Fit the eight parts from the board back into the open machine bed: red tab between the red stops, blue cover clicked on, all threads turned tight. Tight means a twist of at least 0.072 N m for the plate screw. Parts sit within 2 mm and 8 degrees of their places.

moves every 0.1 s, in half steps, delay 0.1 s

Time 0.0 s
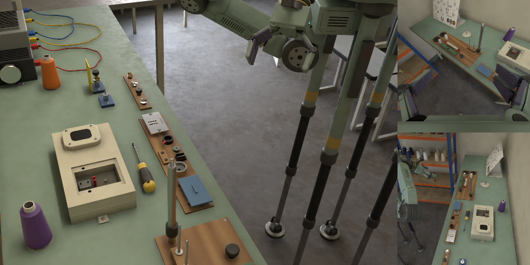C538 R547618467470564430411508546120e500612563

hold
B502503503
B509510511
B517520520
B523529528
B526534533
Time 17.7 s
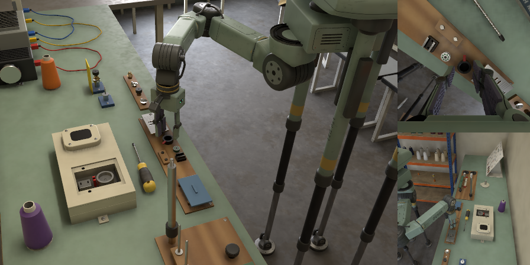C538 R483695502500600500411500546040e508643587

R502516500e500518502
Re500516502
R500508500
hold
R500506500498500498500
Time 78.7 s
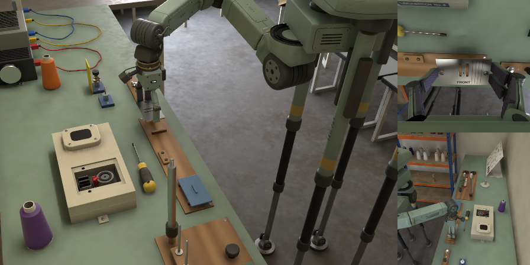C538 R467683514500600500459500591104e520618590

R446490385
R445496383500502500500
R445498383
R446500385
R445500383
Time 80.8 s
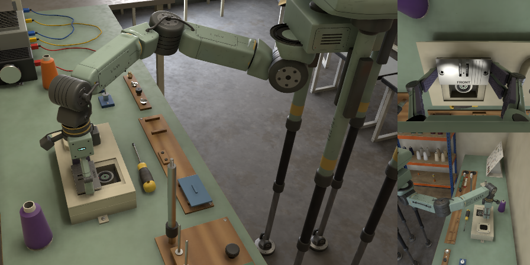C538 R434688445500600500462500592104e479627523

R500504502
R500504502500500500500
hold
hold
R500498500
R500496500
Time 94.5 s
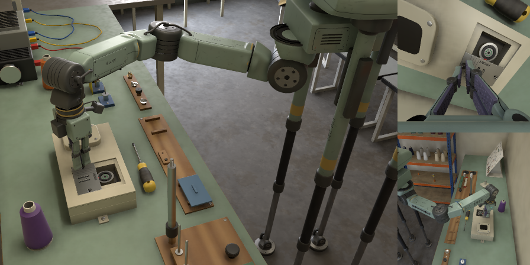C538 R429683454500600500571500429008e478635529

R500502500
R500506500
R500512500
R500516500
R498514500
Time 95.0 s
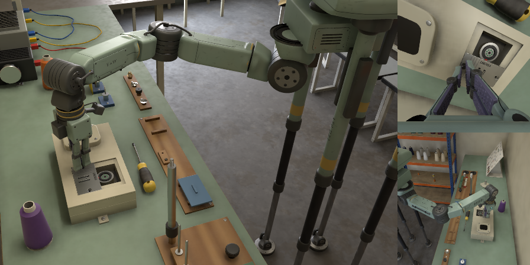C538 R429684454500600500570500429008e478636529

R498510500
R500506500
hold
hold
R498502502500550500500
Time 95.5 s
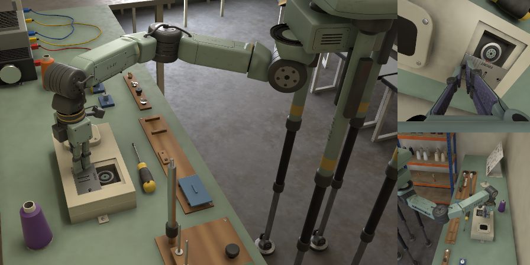C538 R429686454500600500570500429008e478637529

R497502505500598500500
R497502507500620500500
R499502506500622500500
R501502506500620500500
R501502506500620500500
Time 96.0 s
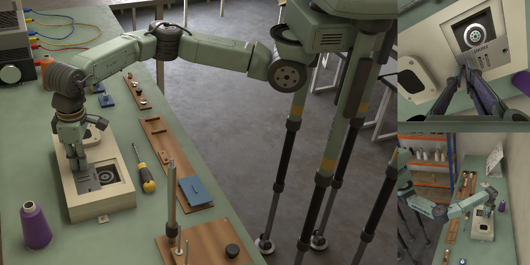C538 R428686456500600500488500401008e478636530

R503502506500620500500
R505502505500618500500e501500508
R505502503500620500500
R507502503500622500500
R506500501500622500500
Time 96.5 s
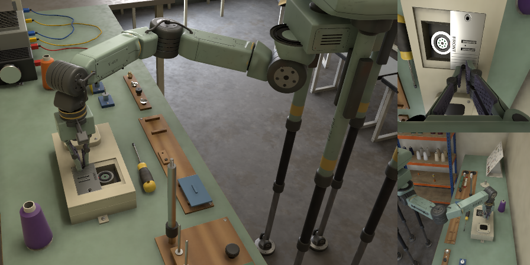C538 R430686457500600500406500465008e479634532

R506500499500622500500
R506500499500620500500
R506500497500618500500
R505500495500622500500
R503500495500622500500
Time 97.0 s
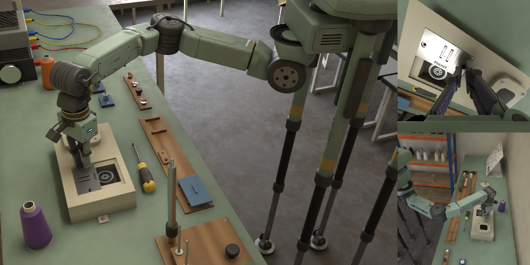C538 R431686457500600500427500568008e479632533

R503500493500620500500
R501500494500620500500
R499500494500620500500
R499500494500618500500e499496492
R497500494500618500500
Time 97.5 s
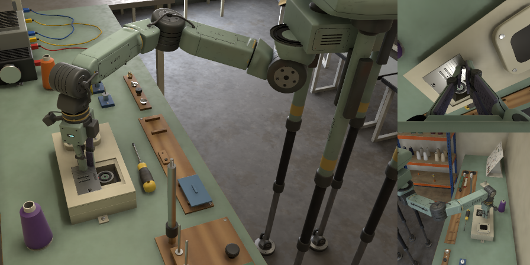C538 R432686455500600500529500596008e480628531

R495500495498620500500
R495500497498620500500
R493500497500620500500
R494500499500622500500
R494500499500614500500
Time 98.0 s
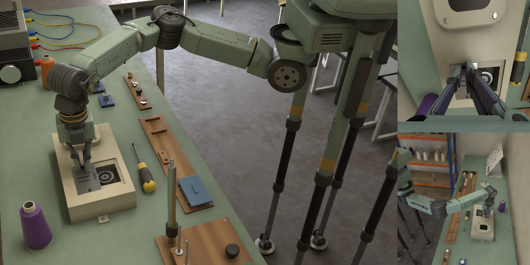C538 R430686454500600500598500517008e480625530

R496498501500570500500
hold
R500498500500504500500
hold
hold
R500498500500500500508
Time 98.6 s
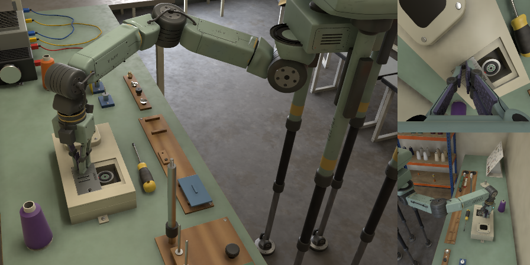C538 R430686454500600500597500475008e481623529

hold
hold
R500500500
hold
hold
R500492500
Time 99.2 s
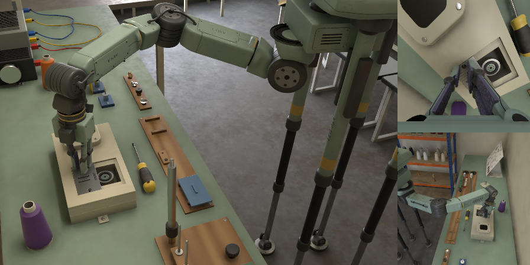C538 R430686454500600500597500475016e481623529

R502482500500498502500
R507470503497486509500
R515464508495472517500
R525468514492454528500
R531480517492438538500
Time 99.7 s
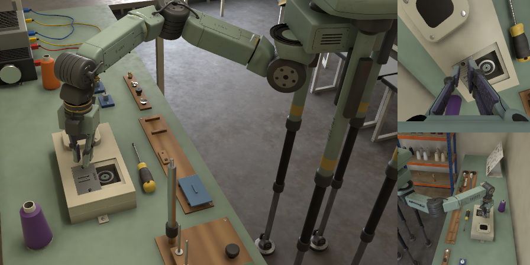C538 R432679455491600497599508489016e482619533

R538488520495426547500e534492604
R542492520502424552500e532516602
R544494520509424557500e537512595
R544494522515428556500e539508581
R548496523525428555500e533520572
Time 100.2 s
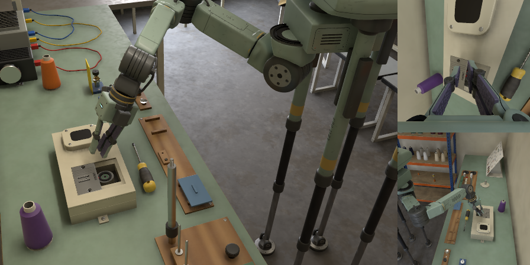C538 R442676460454587480571549551016e491618558

R550498525535424553500
R555502526546422546500e534506549
R559506529556420538500e532500539
R559512529565420524500e525496529
R557516530569422512500e517492516
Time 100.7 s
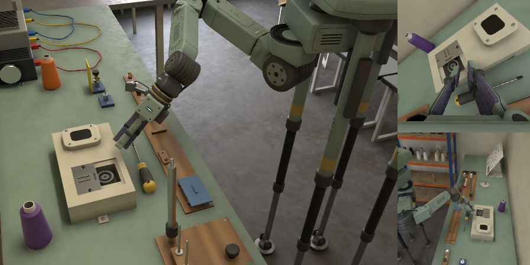C538 R457677467439574471495534594016e501620574

R557518528566422498500e511492506
R553520526565424486500e498502498
R550520525559426477500e484514488
R548520523552426470500e481510483
R548520525547424466500e480504479
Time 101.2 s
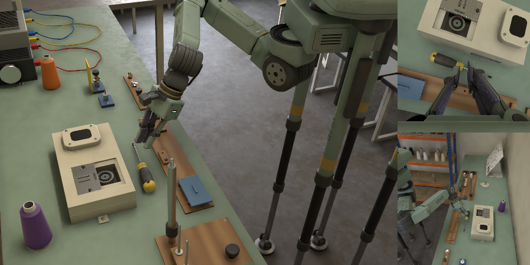C538 R471681474463591482433487573016e502620575

R548520523541424463500
R544526520531432465500
R533530515522444470500
R522530511513464480500
R511528506506482489500
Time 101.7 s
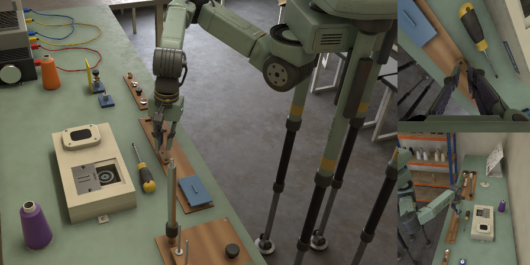C538 R482688480497600499402497518016e497623570

R504518501
hold
hold
hold
R500506500
R500516500
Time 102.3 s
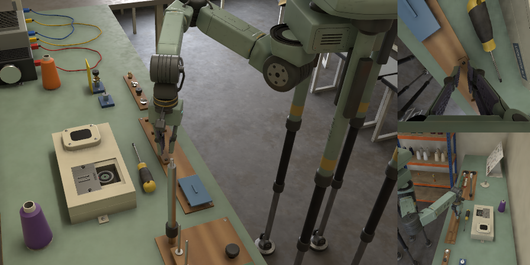C538 R483691480500600500401500513016e495626569

R500524500
R500526500
R500524500
R500518500
R500512500
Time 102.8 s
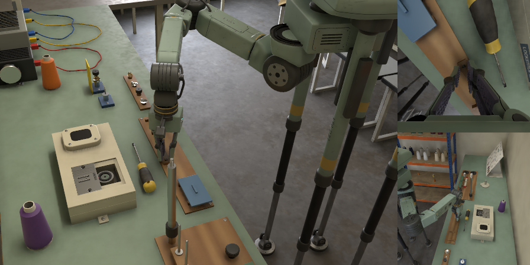C538 R483697480500600500401500514016e495628569

R500506500
R500504500
hold
hold
R500504500500500500492
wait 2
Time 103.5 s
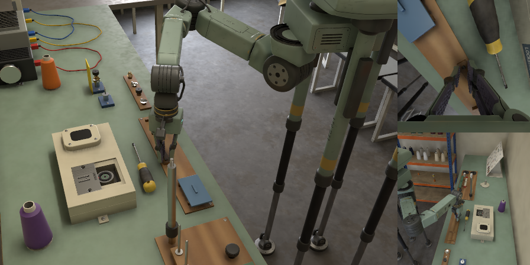C538 R483698480500600500401500514016e494629569

hold
hold
hold
R498502502500500500497
hold
hold
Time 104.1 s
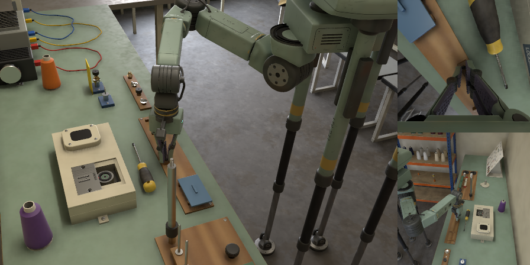C538 R483698480500600500401500513008e495629569

hold
hold
hold
R500494500
R500484500
R498468498500498500500
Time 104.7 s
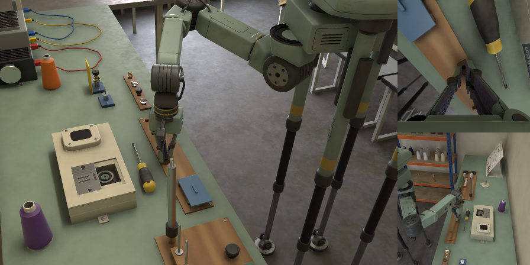C538 R483697480500600500401500513008e495629569

R495452495500492500500
R483434482500472500500
R468426466500446500500
R450444449500420500500
R440472437502400500500
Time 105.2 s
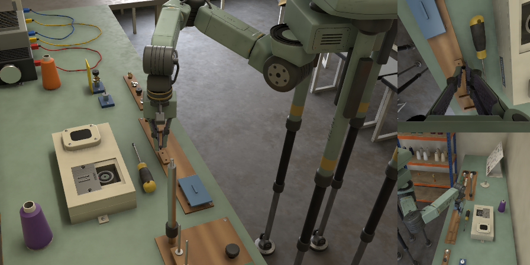C538 R478682475500600500401500485008e494624566

R435490431500392500500
R434498429500388500500
R432500430500388502500
R433502432500390502500
R433504432498388502500
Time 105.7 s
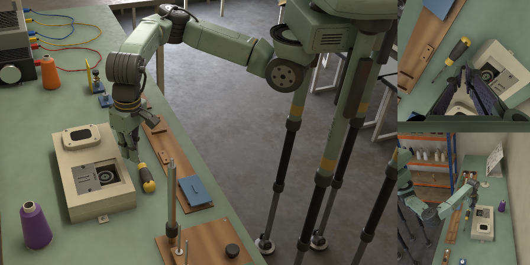C538 R460679457501600500459501409008e483630546

R433506432498388502500
R435508431498390502500
R437510435500394502500
R445512446500410502500
R457512456498430502500
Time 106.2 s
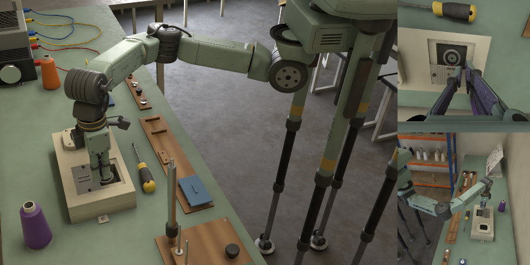C538 R443681440501600501553500415008e478634524

R471510470498452502500
R481508481498470502500
R491504491500486502500
R496502499500496502500
hold
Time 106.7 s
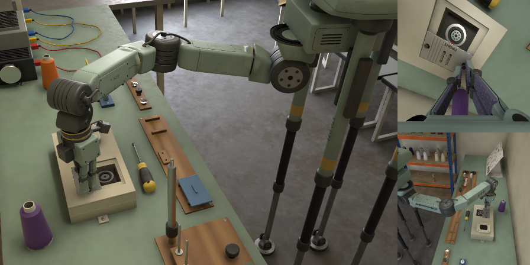C538 R437683434500600500578500437008e478635513

R500500500
hold
R500506500
R500512500
R500516500
R500514500
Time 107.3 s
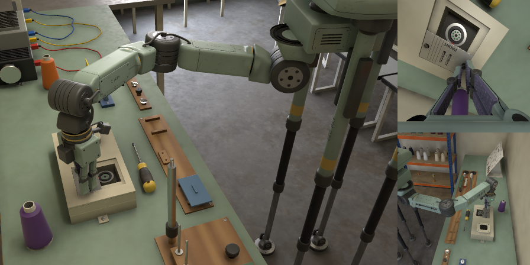C538 R437684434500600500578500437008e478636514

R500510500
R498506500
hold
hold
R498502502500548500500
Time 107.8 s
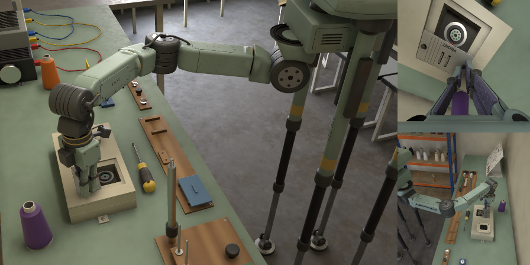C538 R437686434500600500578500437008e477637514

R497502505500598500500
R497502507500620500500
R499502506500620500500
R499502506500620500500
R501502506500620500500e499502506
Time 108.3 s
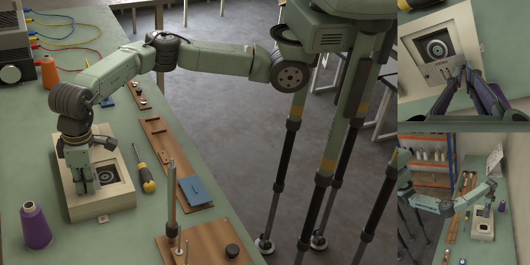C538 R437686435500600500500500400008e478636515

R503502506500622500500
R503502506500620500500
R505502503500620500500
R505502503500620500500
R506502501500622500500
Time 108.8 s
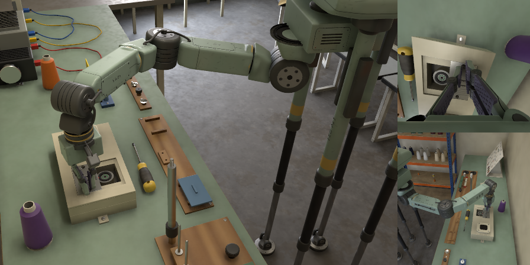C538 R438686437500600500411500455008e478635517

R506500499500620500500
R506500499500620500500
R506500497500620500500
R505500495500622500500
R503500495500622500500
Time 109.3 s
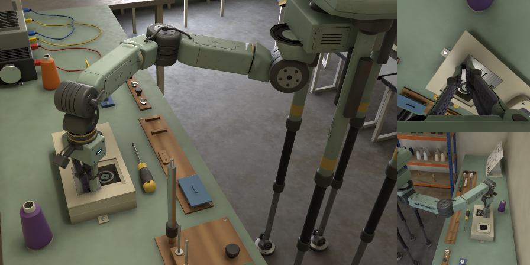C538 R439686436500600500419500559008e478633518

R503500493500622500500
R501500494500620500500e501498494
R499500492500622500500
R499500492498622500500
R497500494498622500500
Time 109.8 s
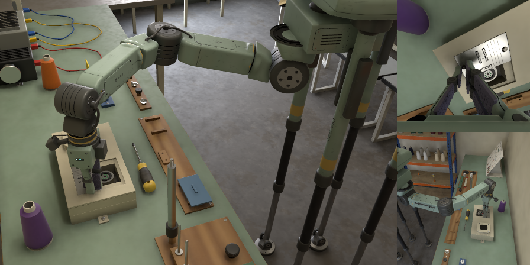C538 R440686435500600501516499599008e478631516

R495500495500622500500
R495500495500622500500
R493500497500620500500
R493500497500620500500
R494500499500612500500
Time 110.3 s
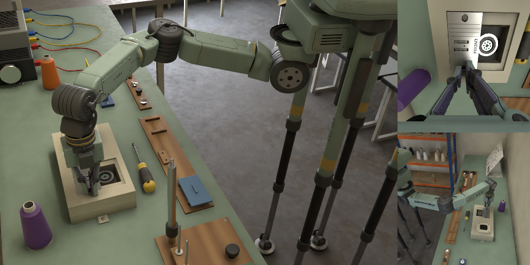C538 R439686434501600500596500529008e479628515

R496500501500572500500
R498498500500530500500
hold
hold
R500498500500498502508
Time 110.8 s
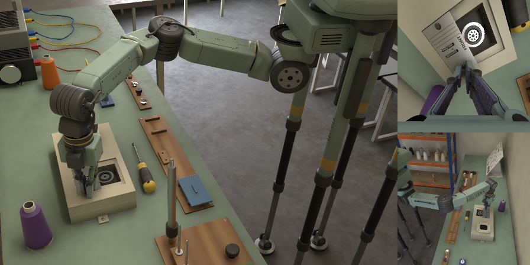C538 R438686434500600500599500486008e479626514

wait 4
R500500500
hold
hold
R500492500
R502482500500498500500
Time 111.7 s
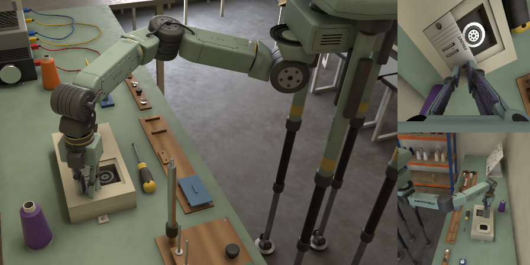C538 R438686434500600500599500486016e479626514

R508468501495486505500
R517464503492472513500
R528468508488452524500e505482570
R538480508485436533500
R544490509486426541500
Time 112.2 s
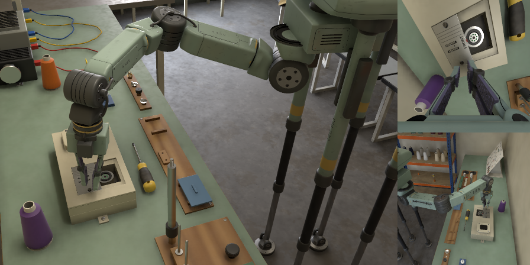C538 R442679434490599493599510507016e481622522

R546494509489422548500
R548494509496422551500
R550494510500424555500
R554496510509422557500e522496565
R556496511517424558500e514516552
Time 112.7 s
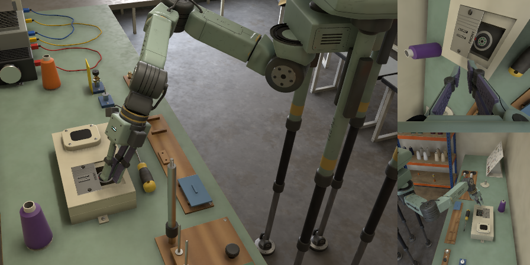C538 R454677437460587469558549565016e486618545

R558498511527424557500e514504538
R561502513537422555500e512500526
R563504514548422549500e504506514
R565508516557420542500e503498504
R563510514561422531500e499492492
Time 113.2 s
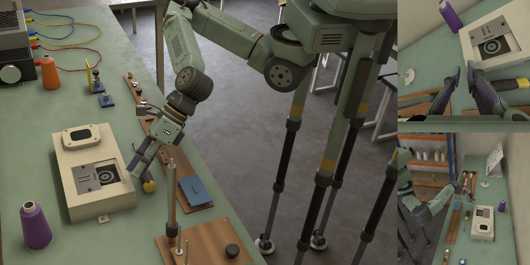C538 R470676440447573457475535590016e489620555

R563512514564422520500e493502479
R559514513564424508500e488504474
R555516514562424498500e491490467
R555516514561422490500e491482465
R555516514554422485500e489490457
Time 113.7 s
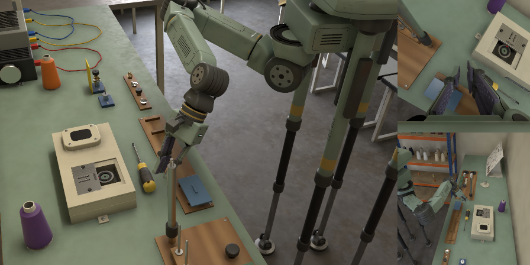C538 R486680444463587469417483553016e488618550

R555516514550420480500e485504456
R553516514543420477500e483514454
R547520513535428478500e479526459
R538526510525442480500e482530462
R523530506516464485500
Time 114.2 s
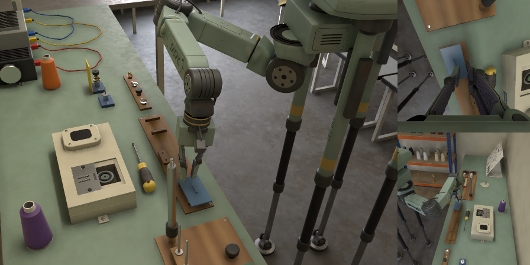C538 R500684447492599493403491479016e484620539

R510526502507482493500
R504516501
hold
R500500500500500500500
hold
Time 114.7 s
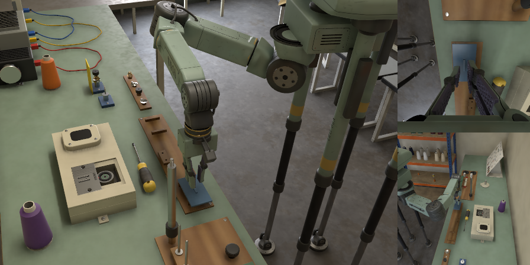C538 R503689448500600500408500461016e482624536

hold
R498508500
R498516500
R498524500
R500528500
R500524500500502500500
R500518500
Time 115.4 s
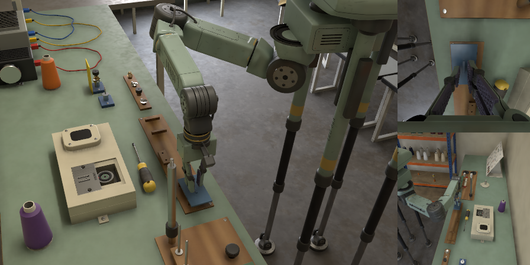C538 R503694448500600500408500461016e481626536

R500512500
R500508498
hold
hold
R498502500500500500492
R498502500500500500492
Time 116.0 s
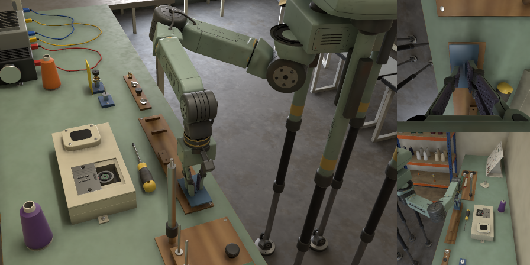C538 R503696448500600500407500462016e481627535

R500502500500500500492
R500502500500500500490
hold
hold
hold
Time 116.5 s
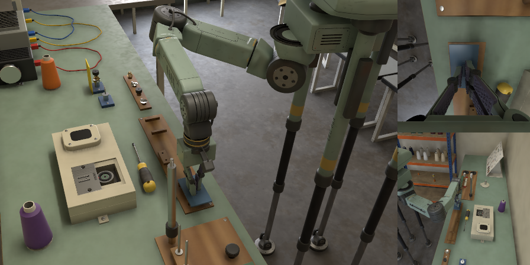C538 R503697448500600500407500462006e481627536

hold
hold
hold
R500494500
R500484500
R498468500
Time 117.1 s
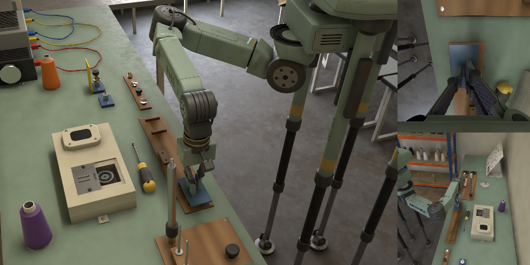C538 R503696448500600500407500462005e481627536

R494454501
R474440500
R448434502
R415454503
R389478505
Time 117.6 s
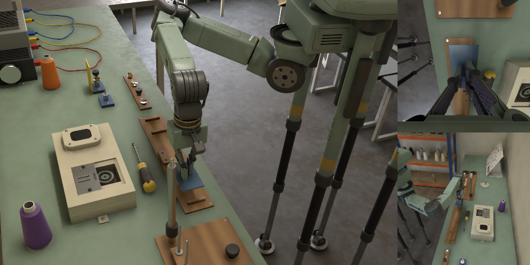C538 R495682449500600500407500462005e482622538

R377496505
R375500505
R381504504
R383510504
R403514503
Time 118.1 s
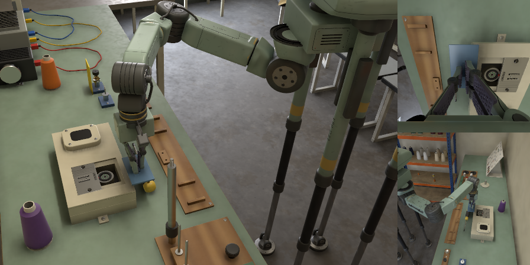C538 R463681450501600500407501462005e482625539

R423514502
R449510500
R468508501
R486504500
hold
